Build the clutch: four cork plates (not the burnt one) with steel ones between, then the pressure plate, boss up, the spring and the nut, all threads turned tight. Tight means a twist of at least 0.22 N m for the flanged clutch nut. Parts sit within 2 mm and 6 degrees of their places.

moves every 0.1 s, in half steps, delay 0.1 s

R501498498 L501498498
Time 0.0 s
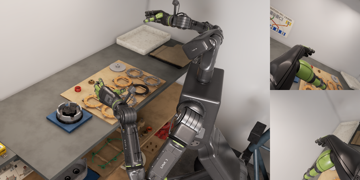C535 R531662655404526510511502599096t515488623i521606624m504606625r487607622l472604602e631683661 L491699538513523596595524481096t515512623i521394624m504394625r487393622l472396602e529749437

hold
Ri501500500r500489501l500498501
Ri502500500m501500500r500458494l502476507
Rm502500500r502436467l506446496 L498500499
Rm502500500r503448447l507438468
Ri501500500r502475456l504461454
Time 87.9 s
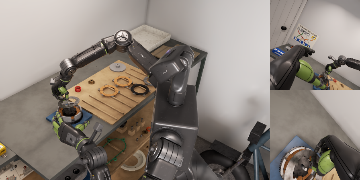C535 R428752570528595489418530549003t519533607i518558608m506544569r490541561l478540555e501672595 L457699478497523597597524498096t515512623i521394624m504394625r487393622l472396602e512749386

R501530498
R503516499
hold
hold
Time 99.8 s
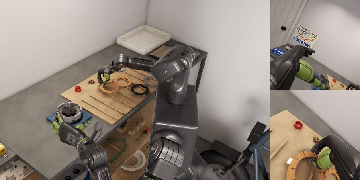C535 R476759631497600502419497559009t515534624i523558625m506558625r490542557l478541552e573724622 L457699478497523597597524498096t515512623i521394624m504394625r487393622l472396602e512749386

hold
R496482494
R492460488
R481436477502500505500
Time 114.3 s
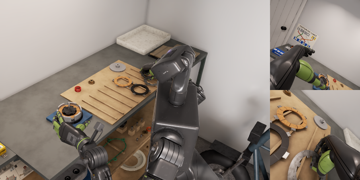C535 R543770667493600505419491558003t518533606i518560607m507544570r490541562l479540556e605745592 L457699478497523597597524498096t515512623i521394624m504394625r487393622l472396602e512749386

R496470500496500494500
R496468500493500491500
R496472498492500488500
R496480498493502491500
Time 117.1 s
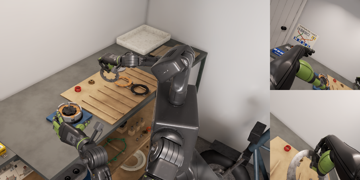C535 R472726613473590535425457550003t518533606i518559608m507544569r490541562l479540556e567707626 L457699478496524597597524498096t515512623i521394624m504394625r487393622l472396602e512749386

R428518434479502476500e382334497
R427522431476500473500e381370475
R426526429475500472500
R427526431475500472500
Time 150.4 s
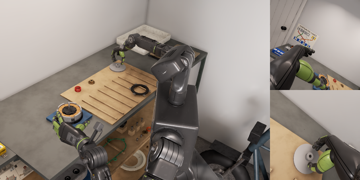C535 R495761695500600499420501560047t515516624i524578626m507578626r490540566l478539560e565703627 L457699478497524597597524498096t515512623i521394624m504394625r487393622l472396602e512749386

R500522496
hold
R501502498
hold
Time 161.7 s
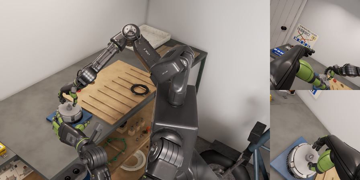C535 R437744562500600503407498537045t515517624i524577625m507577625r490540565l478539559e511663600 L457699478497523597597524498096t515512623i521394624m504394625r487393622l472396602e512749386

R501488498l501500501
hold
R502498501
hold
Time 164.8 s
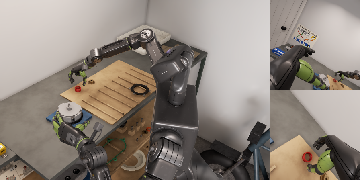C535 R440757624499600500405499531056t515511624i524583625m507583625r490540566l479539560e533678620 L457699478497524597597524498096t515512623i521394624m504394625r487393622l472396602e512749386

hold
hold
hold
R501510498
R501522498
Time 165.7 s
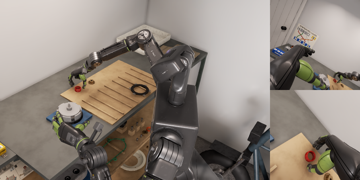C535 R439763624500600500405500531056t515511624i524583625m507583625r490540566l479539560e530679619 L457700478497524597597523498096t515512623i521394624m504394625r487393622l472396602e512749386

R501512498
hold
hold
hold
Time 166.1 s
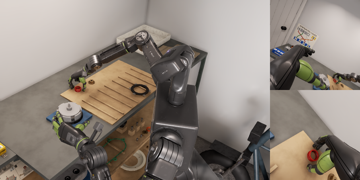C535 R439767624500600500405500531056t515511624i524583625m507583625r490540566l479539560e529681619 L457699478497523597597524498096t515512623i521394624m504394625r487393622l472396602e512749386

Rt500507500i500495500m500495500
hold
Ri500495500m500495500
Rt500504500i500495500m500495500
Rt500503500i500495500m500495500
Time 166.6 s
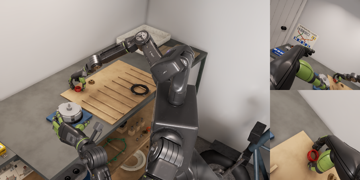C535 R439767624500600500405500531044t515518624i524577625m507577625r490540566l479539560e529681619 L457699478497524597597524498096t515512623i521394624m504394625r487393622l472396602e512749386

Rt500503500i500495500m500495500
Rt500503500i500495500m500495500
Rt500503500i500496500m500495500
Rt500504500i500495500m500495500
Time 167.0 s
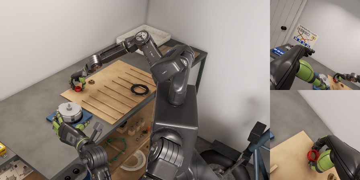C535 R439767624500600500405500531035t515521624i524571625m506571625r490540566l479539560e529681619 L457699478497524597597524498096t515512623i521394624m504394625r487393622l472396602e512749386

Rt500500501i500495500m500495500
Rt500502500i499499500m500499500
Rt501509498i499497499m500497499r500500498l500500498
Rt502517496i499495499m500495498r500500497
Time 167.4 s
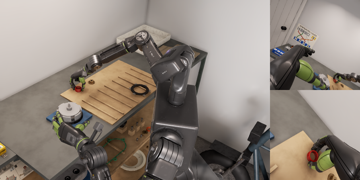C535 R439767624500600500405500531033t515521625i524569625m507569625r490540566l479539560e529681619 L457699478497523597597524498096t515512623i521394624m504394625r487393622l472396602e512749386

Rt501518495i499493498m499493497l501500497
R501490498t501518496i499491498m499491497r500500497l501500497
R501476498i499490498r500500497
R501464498r500500497l500500498
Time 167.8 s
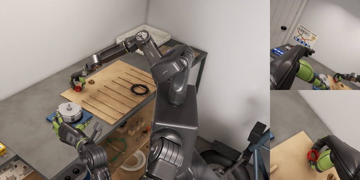C535 R439765624500600500405500531030t515523624i524569625m506568625r490540562l479539556e529680619 L457699478497524597597524498096t515512623i521394624m504394625r487393622l472396602e512749386

R503460499r500500497l500500498
R503470499
R501484498r500501497l500501498
hold
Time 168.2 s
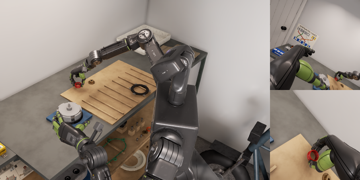C535 R439759624500600500405500531030t515523624i524569626m506568625r491540559l479540554e531678619 L457699478497523597597524498096t515512623i521394624m504394625r487393622l472396602e512749386

hold
Rt500517496r499501499l500501498
R502488494
R502472490
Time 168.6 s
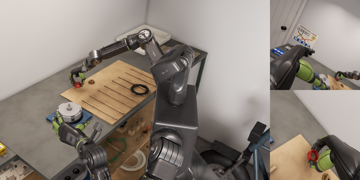C535 R439759624500600500405500531030t515523624i524568626m506568625r490541557l478541552e532678619 L457699478497524597597523498096t515512623i521394624m504394625r487393622l472396602e512749386

R501450481501498503500t501517496r500501499l500501499
R499428470503498508500
R497416454507496516500
R496416442510494523500
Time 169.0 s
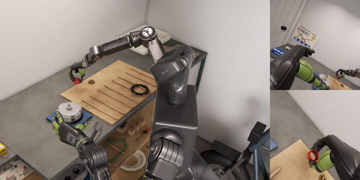C535 R438745618494600503405493529030t514523624i524568626m506568625r490542556l478542551e537673619 L457699478497523597597524498096t515512623i521394624m504394625r487393622l472396602e512749386

R496422436512494529500
R495426433513494531500
R493428432515494532500
R492430430515494532500
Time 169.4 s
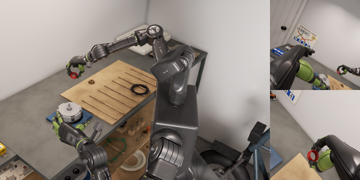C535 R436729604471595512408469523030t514523624i524568626m506568625r490542556l478542551e542672620 L457699478497523597597524498096t515512623i521394624m504394625r487393622l472396602e512749386

R495446422509492521500
R497476412502492501500
R499504413496492483500e452460470
R499524422492492473500
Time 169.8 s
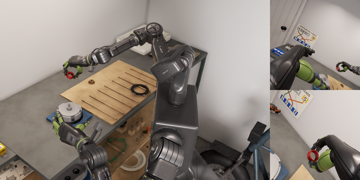C535 R435723586467594512408465517030t515523624i524568626m506568625r490542556l478542551e537666616 L457699478497523597597524498096t515512623i521394624m504394625r487393622l472396602e512749386

R501536429488492467500
R502538432488494467500
R503540434489494468500
R502544436490494472500
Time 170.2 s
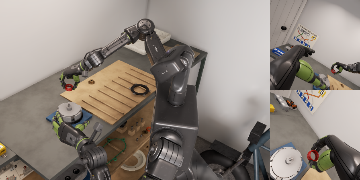C535 R436732571491600503401491514030t514523624i524568626m506568625r490542556l478542551e524659607 L457699478497523597597524498096t515512623i521394624m504394625r487393622l472396602e512749386

R502544447492496482500
R502538464497498492500
R502524479499498497500
R503510493
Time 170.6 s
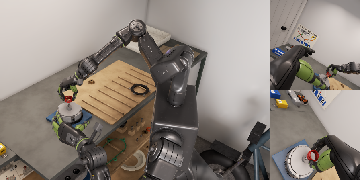C535 R437741562500600500401500512030t514523624i524568626m506568625r490542556l478542551e516660602 L457700478497523597597523498096t515512623i521394624m504394625r487393622l472396602e512749386

hold
hold
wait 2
R501498503
hold
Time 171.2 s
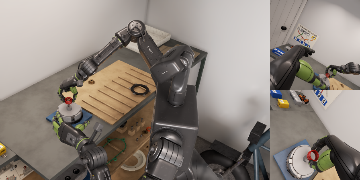C535 R437741562500600500401500512030t514523624i524568626m506568625r490542556l478542551e516660602 L457699478497523597597524498096t515512623i521394624m504394625r487393622l472396602e512749386

hold
hold
R504510500
R504524500499500502500
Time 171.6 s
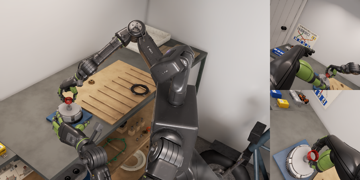C535 R437742562500600500401500512030t514523624i524568626m506568625r490542556l478542551e516660602 L457699478497523597597524498096t515512623i521394624m504394625r487393622l472396602e512749386

R504532500
R504528500499500502500
R504516500
hold
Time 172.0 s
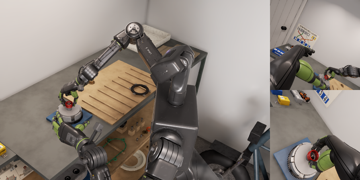C535 R437748562499600499401499512030t514523624i524568626m506568625r490542556l478542551e514663603 L457700478497523597597523498096t515512623i521394624m504394625r487393622l472396602e512749386

hold
hold
R499500502501500503500
R497504501502500505500
R501504498
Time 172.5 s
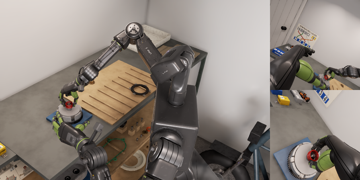C535 R437749562498600500401498512030t514523624i524568626m506568625r490542556l478542551e514664603 L457699478497523597597524498096t515512623i521394624m504394625r487393622l472396602e512749386

R503500497
R506498496
R507498499
R506498502
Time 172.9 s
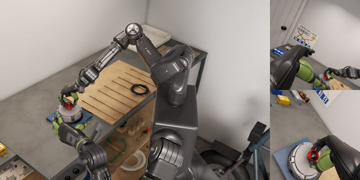C535 R437749562497600500401497512030t514523624i524568626m506568625r490542556l478542551e514664603 L457699478497523597597524498096t515512623i521394624m504394625r487393622l472396602e512749386

R505498504i498490497m501492497r500501500
R500498504
R498498504
R497500501
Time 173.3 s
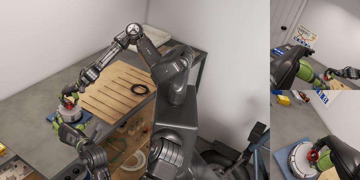C535 R437749563497600500401497512030t514523624i524568625m507568625r490543556l478542551e514664604 L457699478497523597597524498096t515512623i521394624m504394625r487393622l472396602e512749386

R498500499
R501500498
R503502497
hold
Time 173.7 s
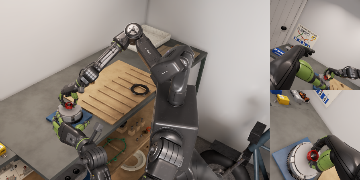C535 R437750563497600500401497512030t514523624i524568625m507568625r490543556l478542551e514665603 L457699478497523597597524498096t515512623i521394624m504394625r487393622l472396602e512749386

hold
hold
R503508499
R502516501
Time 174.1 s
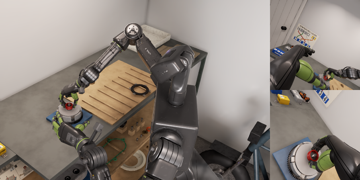C535 R437751562497600500401497512030t514523624i524568625m507568625r490543556l478542551e513665603 L457699478497523597597524498096t515512623i521394624m504394625r487393622l472396602e512749386

R502512501
hold
hold
Rt501509499i499495499m500496499
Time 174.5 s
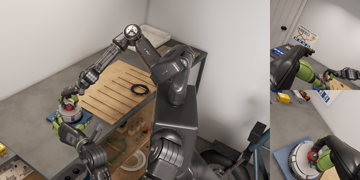C535 R437753562497600500401497512030t514523624i524568625m507568625r490543556l478542551e513666604 L457699478497523597597524498096t515512623i521394624m504394625r487393622l472396602e512749386

Rt500499500i500499500m500499500
Rt500498500i500502500m500502500
Rt500496500i500504500m500504500
Rt500491500i500512500m500512500r500499502l500499501
Rt501491500r500498504l501497503
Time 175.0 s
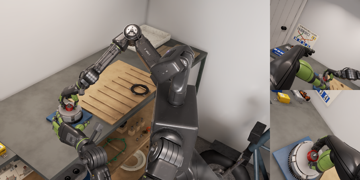C535 R437753562497600500401497512037t514519624i524571625m507571625r490543556l478542551e513666604 L457699478497523597597524498096t515512623i521394624m504394625r487393622l472396602e512749386

Rt501495500i500507500r500499503l500499504
Rr500499506l500499503
Rt500501500r500499505l500499506
Rm499500500r500499505
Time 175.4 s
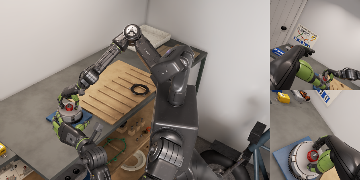C535 R437753562497600500401497512053t515512624i524580625m507581625r490541562l478540555e513666604 L457699478497523597597524498096t515512623i521394624m504394625r487393622l472396602e512749386

R502492501t500499500i500502500m499501500r500500502
R503482499r500500502
R503470499m500501500
R503456499
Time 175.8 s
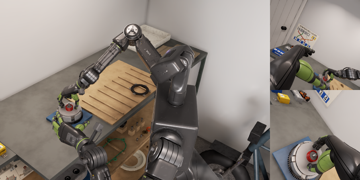C535 R437751562497600500401497512054t515512624i524582625m506582625r490540565l478539559e514664603 L457699478497523597597524498096t515512623i521394624m504394625r487393622l472396602e512749386

R502454501
R502464501
R502478501
hold
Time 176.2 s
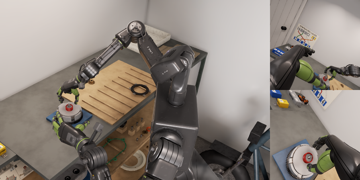C535 R437742562497600500401497512055t515512624i524582625m506582625r490540566l478539559e517660603 L457699478497523597597524498096t515512623i521394624m504394625r487393622l472396602e512749386

hold
R503498499
hold
hold
R504492512504500506500t500505500i500495500m500495500
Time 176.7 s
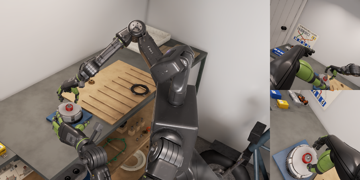C535 R437742562497600500401497512055t515512624i524582625m506582625r490540566l478539559e517660603 L457699478497523597597524498096t515512623i521394624m504394625r487393622l472396602e512749386

R507486531506502511500
R511478552510504519500t500505500i500495500m500495500
R516472567513502527500t500504500i500495500m500495500
R518470578515502532500t500504500i500495500m500496500
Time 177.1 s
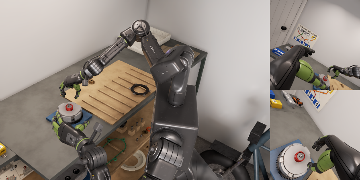C535 R438738573483598508402482513044t515517624i524576626m506576625r490540566l478539559e526663610 L457699478497523597597524498096t515512623i521394624m504394625r487393622l472396602e512749386

R518470583517504533500t500501500i500499500m500499500l501500500
R518468583517504533500t500509499i500495499m500495499r500500499l501500499
R518468583517502533500t500500499i500499500m500499500r499500500l501500500
R519474590515504528500t500508499i500495499m500495499r500500499l500500499
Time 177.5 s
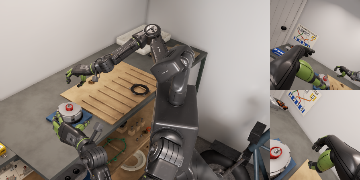C535 R441731592460589519410457511033t515523624i524571625m506571625r490540566l479539559e543675621 L457699478497523597597524498096t515512623i521394624m504394625r487393622l472396602e512749386

R521482597511504522500t500498500i500501500m500501500r500500501l500500501
R523502598502504505500
R526522595494506489500
R524532583488504478500
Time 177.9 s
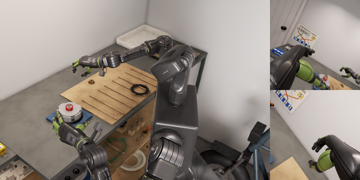C535 R446731614456587523413453514035t515522624i524572625m506572625r490540566l479539560e559692627 L457699478497523597597524498096t515512623i521394624m504394625r487393622l472396602e512749386

R522540572484504470500e514532503
R520542567483504467500e500502500
R523544566483502467500e490474498
R522540567483502467500e477456497
